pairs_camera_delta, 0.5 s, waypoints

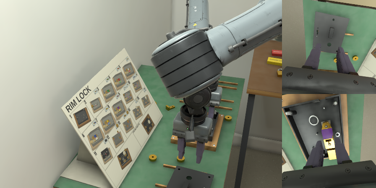R 220 86 1311, 1 86 51, 95 15 -27, 31. L 138 170 1054, 1 85 52, -93 -19 33, 40. Base. Camera 826, -2 -86 -52

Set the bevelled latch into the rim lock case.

R: position x=+60 y=-104 z=+138 rotation rx=+0.1 ry=+0.0 rz=+0.0 | L: position x=+0 y=+0 z=+0 | base forward=+0 left=+0 turn_left=+0.0
